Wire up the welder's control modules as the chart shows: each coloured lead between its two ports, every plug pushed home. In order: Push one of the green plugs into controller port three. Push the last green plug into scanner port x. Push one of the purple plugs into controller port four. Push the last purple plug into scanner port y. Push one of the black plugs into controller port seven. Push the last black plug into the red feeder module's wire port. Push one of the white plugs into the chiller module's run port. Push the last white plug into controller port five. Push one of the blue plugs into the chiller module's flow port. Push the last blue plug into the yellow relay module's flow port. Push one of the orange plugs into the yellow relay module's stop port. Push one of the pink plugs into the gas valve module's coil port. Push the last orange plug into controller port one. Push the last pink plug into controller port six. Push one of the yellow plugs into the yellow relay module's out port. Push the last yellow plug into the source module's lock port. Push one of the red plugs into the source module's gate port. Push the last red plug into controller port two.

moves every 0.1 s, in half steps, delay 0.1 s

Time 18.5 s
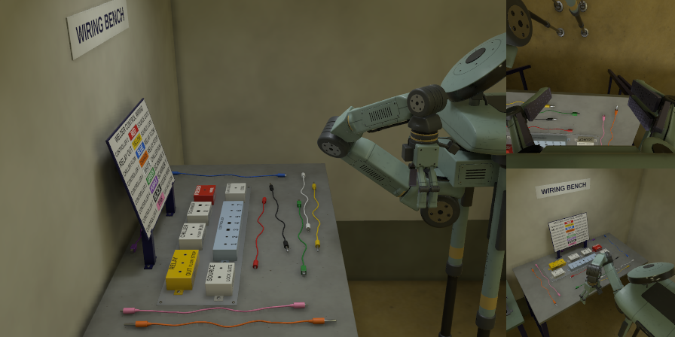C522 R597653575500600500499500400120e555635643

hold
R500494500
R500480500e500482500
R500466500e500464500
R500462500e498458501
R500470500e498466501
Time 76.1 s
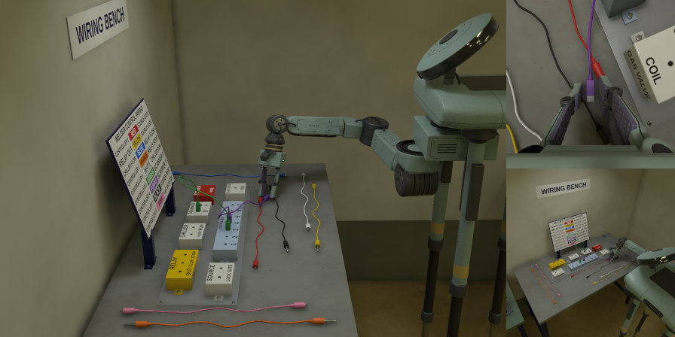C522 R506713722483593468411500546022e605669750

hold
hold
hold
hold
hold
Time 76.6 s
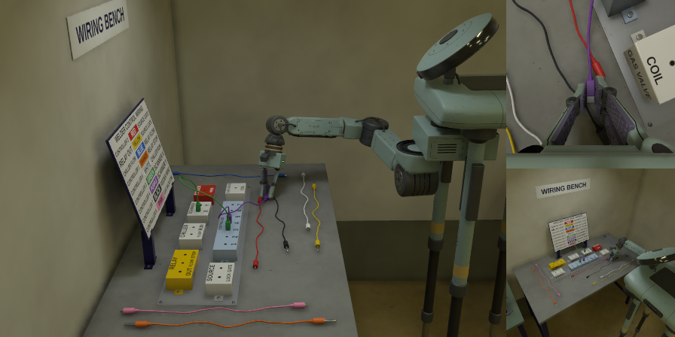C522 R506713722483593468411500546014e605669750

R517482490500504500500
R535468479500510500500
R552474469500514500500e555474503
R562490463500516500500
R565502460498516499500
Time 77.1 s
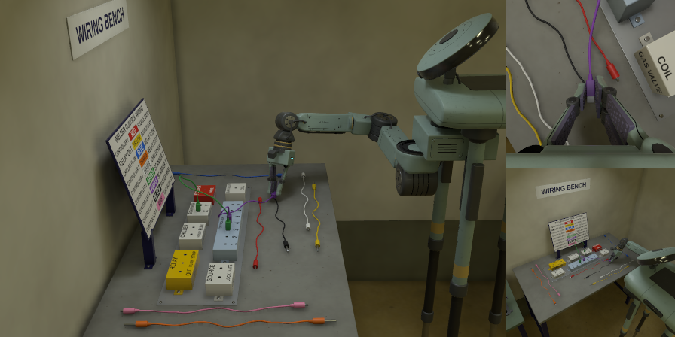C522 R515709717480593470415499553014e613665751

R563506462498516499500
R547518472498512499500
R528528483498506499514
R512522493
hold
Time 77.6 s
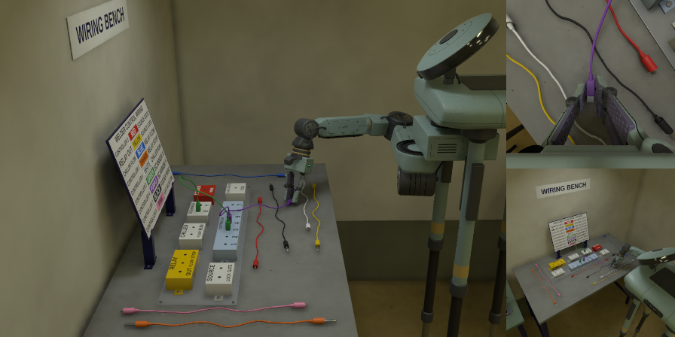C522 R527713709477593472422499562018e627665751

hold
R499496498501500498500
R499480498505500495500
R499466498510500493500
R497472497519500485500
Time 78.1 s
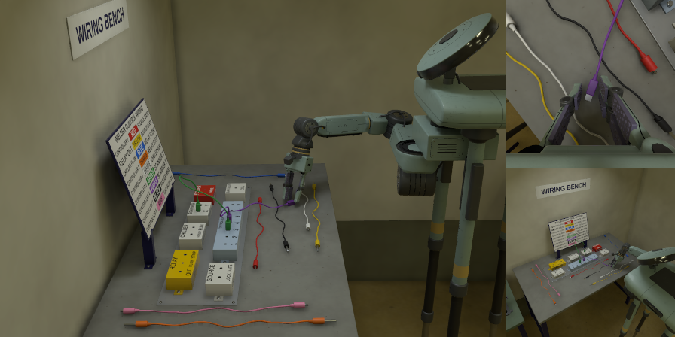C522 R527709709480595476422499562028e625661750

R495486496527500478500
R495494495530500475500
R496494493530500475500e425452479
R495494495529500477500e424474481
R495494495529500479500
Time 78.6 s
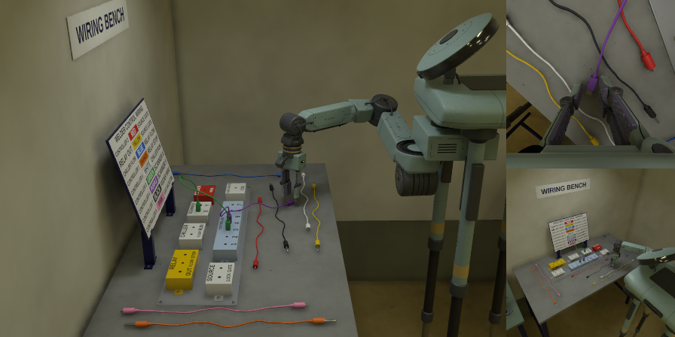C522 R526707707502600502422500562028e606646745

R495496495527500478500
R495494495526500480500
R495494496524500482500
R497494497522500481500
R497496495521500483500
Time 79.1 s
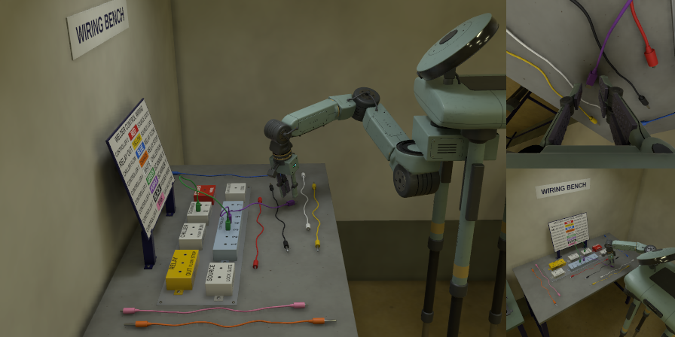C522 R525705706520595525422500562028e589638736

R497496495516500488500
R499498498508500494500
hold
hold
R500500500
hold
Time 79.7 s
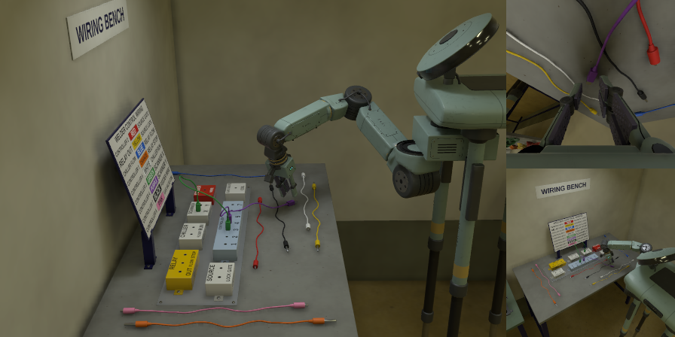C522 R524705705526591532422500562028e585636733

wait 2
R498504501502510499500
R496510501503520497500
R496514501503526497500
R495514503503528497500
R495514503504528495500
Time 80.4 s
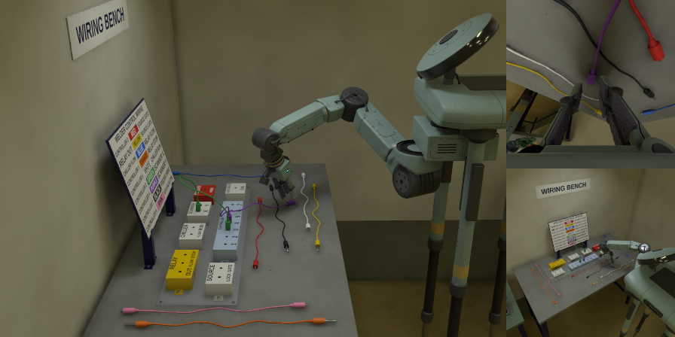C522 R524707706532590529432500574028e582637732

R495516503504526495500
R496524501502518499500
R498530499502510501472
R500520500
R500508500500500500500
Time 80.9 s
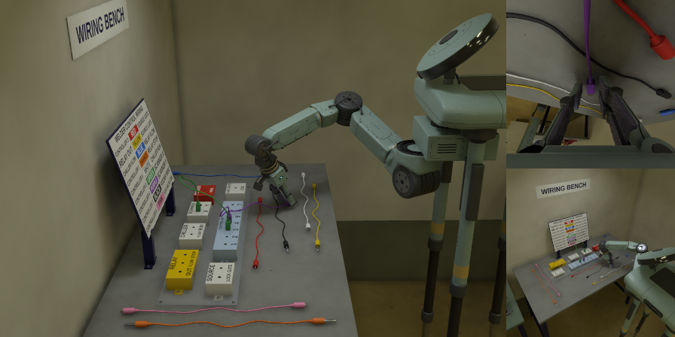C522 R523713706539588525446500584025e577641732

hold
hold
hold
hold
hold
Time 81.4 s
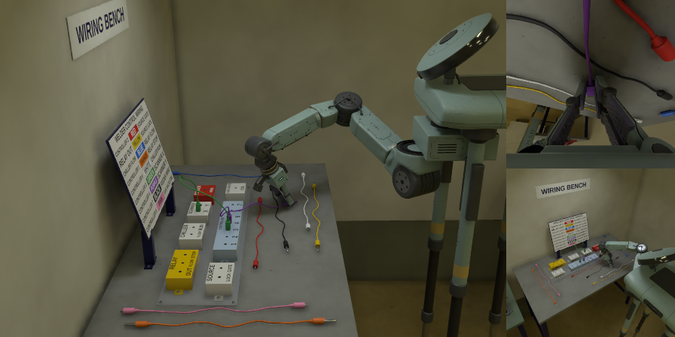C522 R523713706539588525446500584014e577641732

hold
hold
R500470500496500507500
R501438498490502514500
R507414491485506523500e560484523
R511406482481510530500e574498533
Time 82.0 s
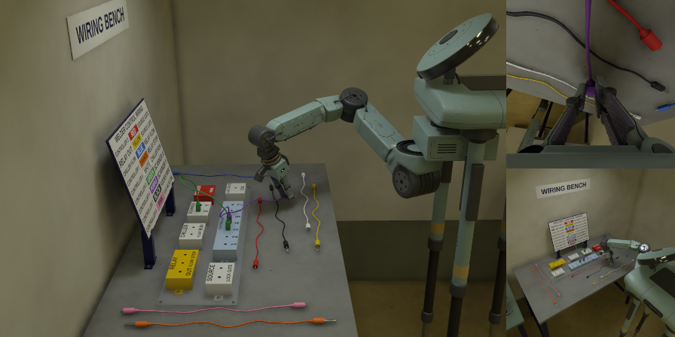C522 R523701705530594519447500585014e585637734

R513412468479516538500e580500533
R509426453476520541500e569520534
R480456445477522545500e543534531
R444486447478524550500e523536523
R410502464480524550500
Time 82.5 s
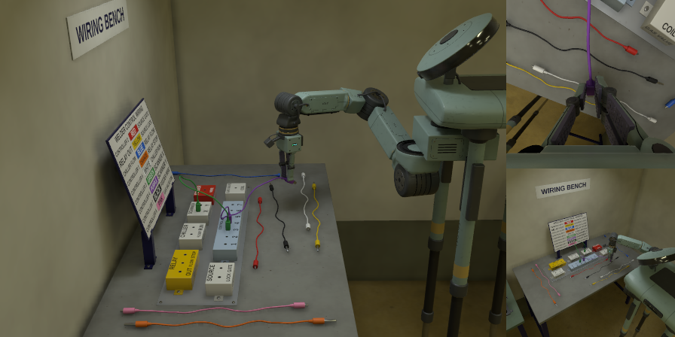C522 R519685693490599497464499593014e600642742

R388504483481524553500
R379504493484524556500
R376504498488524557500
R378504499490524557500
R373504500492524558500
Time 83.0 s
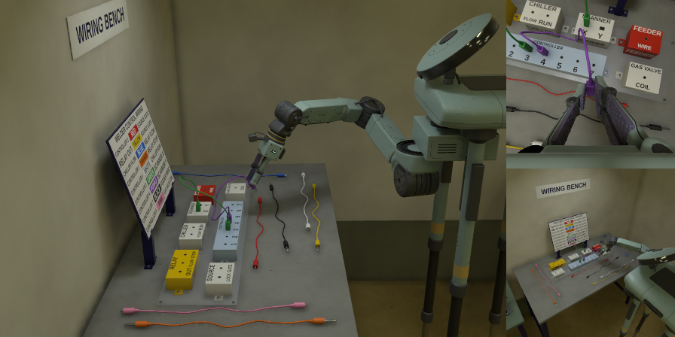C522 R487686691443582493487499599014e597650745

R373504500496524559500e457540498
R380506499499522556500e443552494
R388520498500518546500
R403536498501512532500
R438544499501506517500
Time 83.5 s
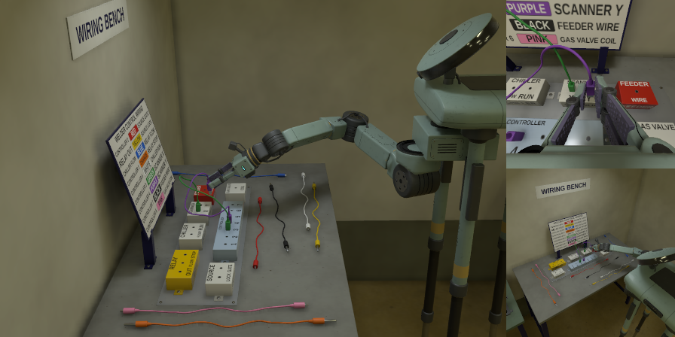C522 R456690691414550504505499600014e582664742

R471546500
R491530502
hold
hold
R499502498
